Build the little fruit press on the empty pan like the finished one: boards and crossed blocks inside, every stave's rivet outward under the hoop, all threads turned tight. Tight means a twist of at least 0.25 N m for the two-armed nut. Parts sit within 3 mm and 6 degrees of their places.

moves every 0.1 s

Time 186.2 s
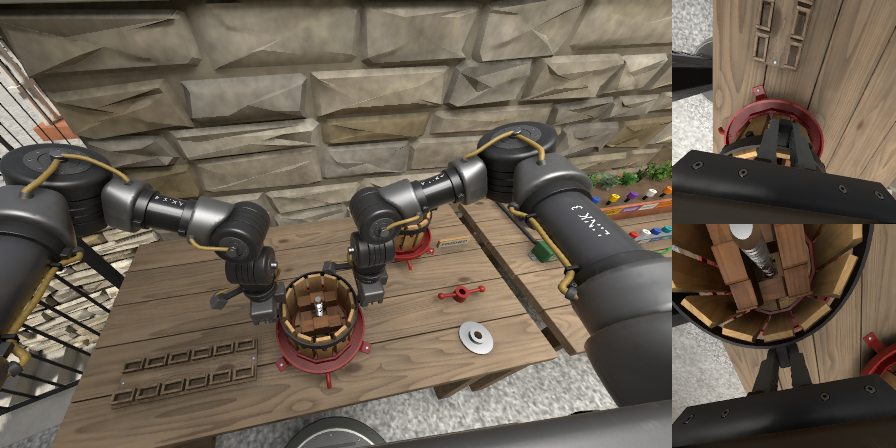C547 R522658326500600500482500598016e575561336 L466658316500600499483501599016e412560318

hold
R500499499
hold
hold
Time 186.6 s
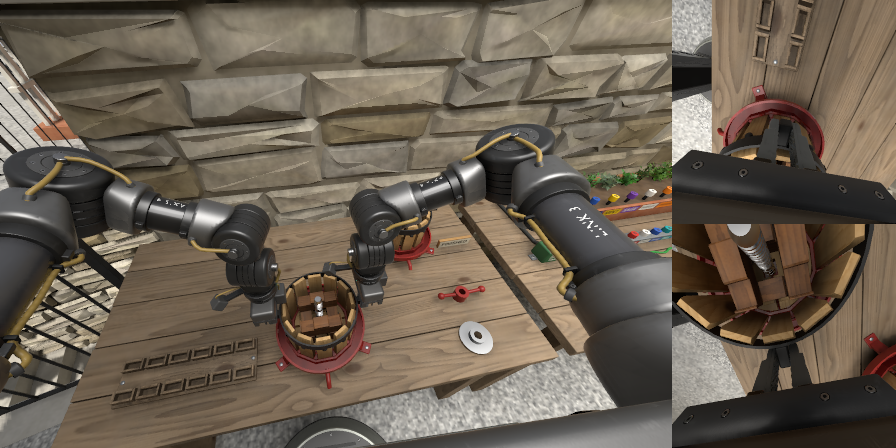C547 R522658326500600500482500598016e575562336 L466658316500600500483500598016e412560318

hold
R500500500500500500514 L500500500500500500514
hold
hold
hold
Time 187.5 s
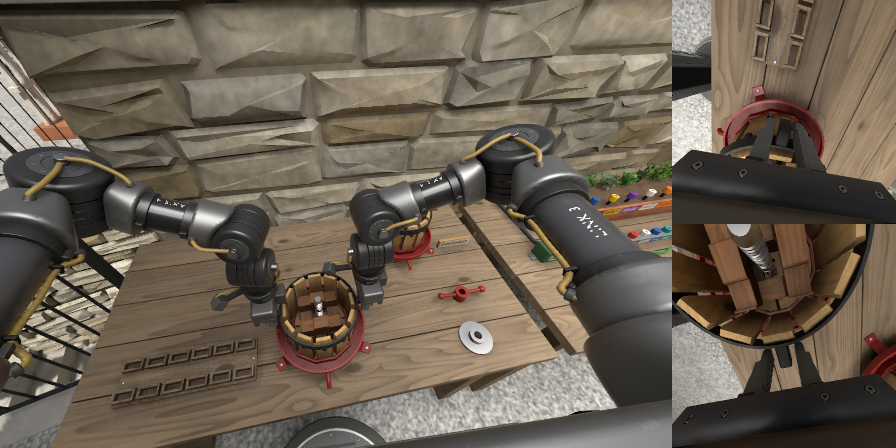C547 R522658326500600500482500598030e575562336 L466658316500600500483500598030e412560318

L500500500
hold
R500496500 L500498500
R500489500 L500494500
R507482499500500500532 L500487500
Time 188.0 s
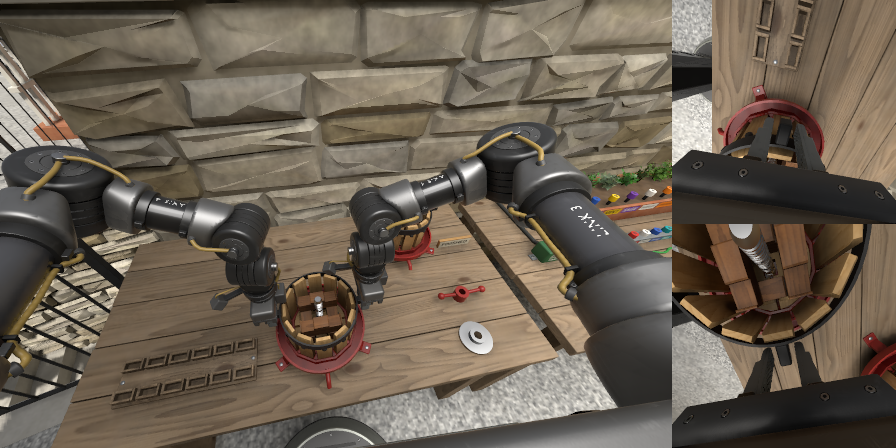C547 R522657326500600500482500598030e575560336 L466657316500600500483500598030e412560318

R519479497e508490500 L499478500e499480500
R534487496e533485496 L491476498500500500540
R549503494 L476482495500500500540
R557518494 L462491493500500500540
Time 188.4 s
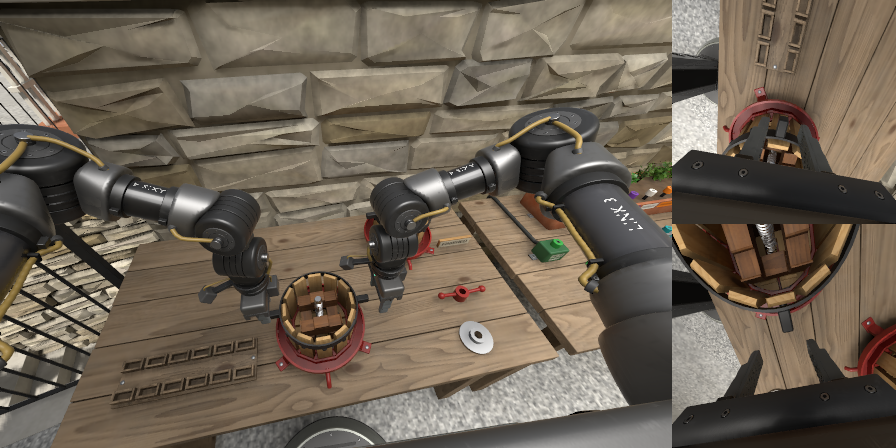C547 R534652325500600500482500598062e587556335 L462649315500600500483500598048e407552317

R558526493 L455497492500500500540
R557527493 L453498492500500500540
R557527493e556515476 L453499491500500500533
R558527492 L454498491
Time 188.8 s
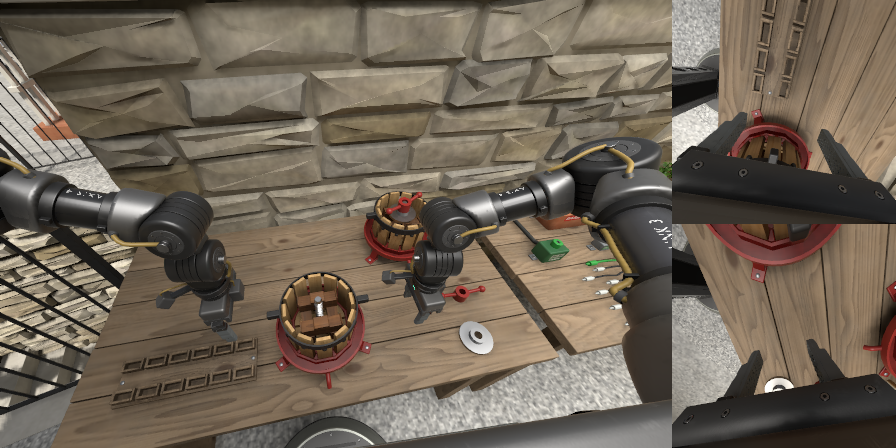C547 R554661322500600500482500598062e610563326 L446648313500600500483500598099e390551308

R559527492 L454498491e459496470
R559527493 L454498492e461495468
R558527494 L454498492
R557527493 L456498492
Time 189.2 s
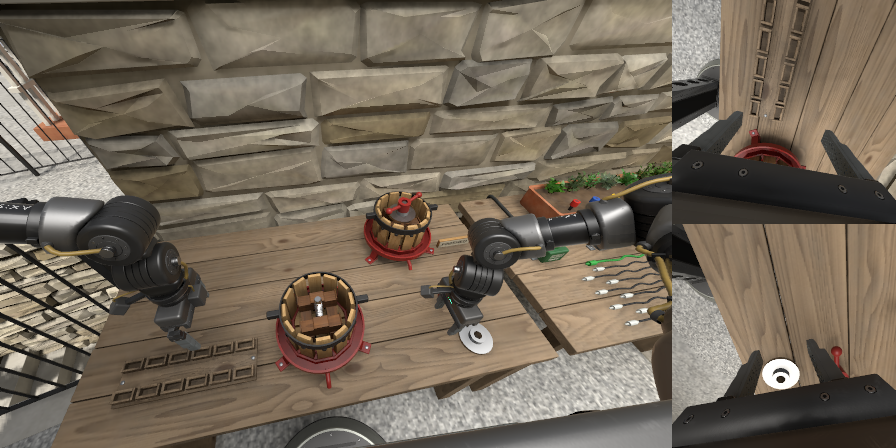C547 R577672319500600499482500598062e630568312 L427648310500600500483500598110e373550295

R556526493 L460499492
R551523494501500500500 L466499494
R545520495e525509467 L472499496
R534516496e517507476 L480499497
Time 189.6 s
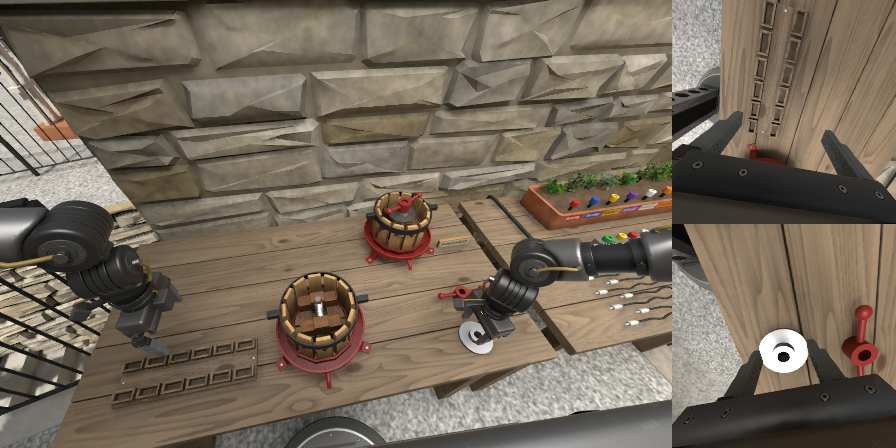C547 R599682317500600500482500598062e643572298 L412647307500600500483500598110e362550283

R522510498 L487499498
R511505499 L493500499
hold
hold
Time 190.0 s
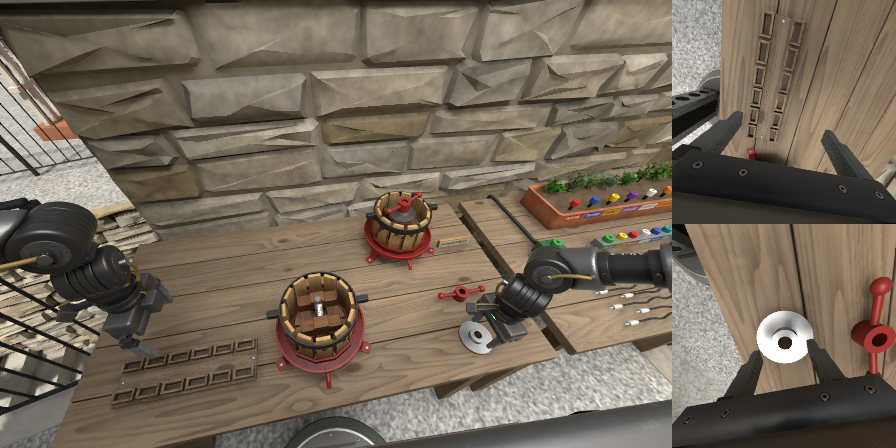C547 R607686316500600500482500598062e646573294 L407647306500600500483500598110e360550279

hold
hold
hold
R499509501
R498517501
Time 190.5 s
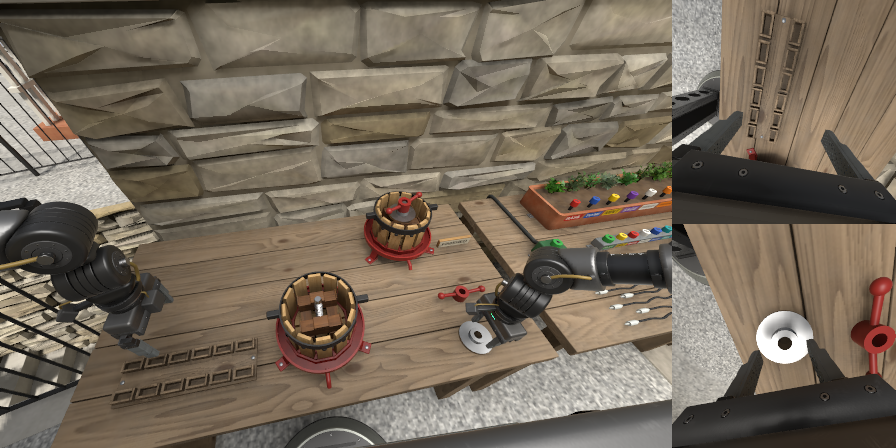C547 R607687316500600500482500598062e645573294 L407647306500600500483500598110e360550280

R498521501
R499518501
R500511501
R500503500
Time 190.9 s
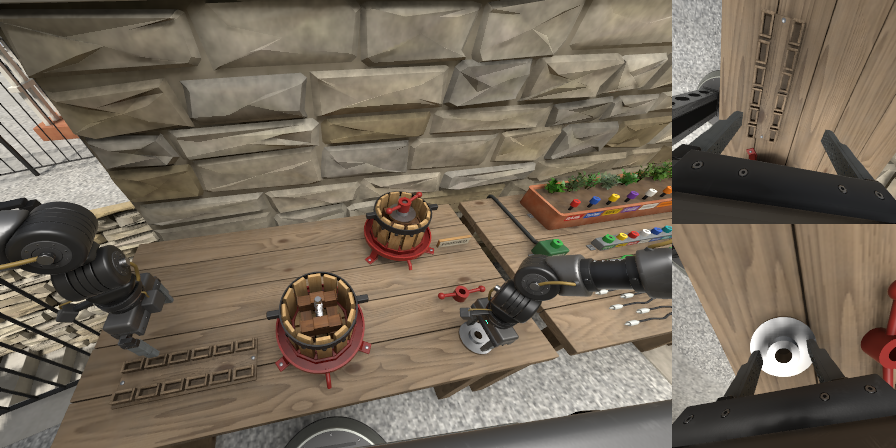C547 R606694316500600500482500598062e643578296 L407647306500600500483500598110e360550280

hold
R500500499500501500467
R500500500
hold
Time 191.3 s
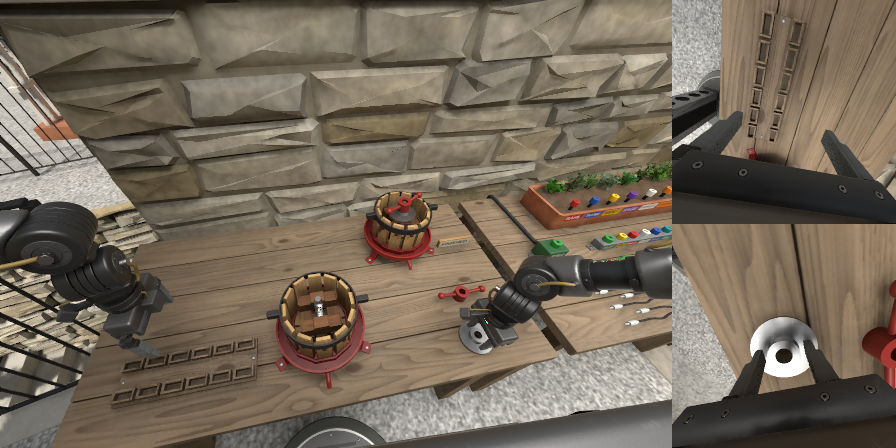C547 R606694316500600500483500598046e643578296 L407647306500600500483500598110e360550280

hold
hold
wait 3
R500492500
R497483501
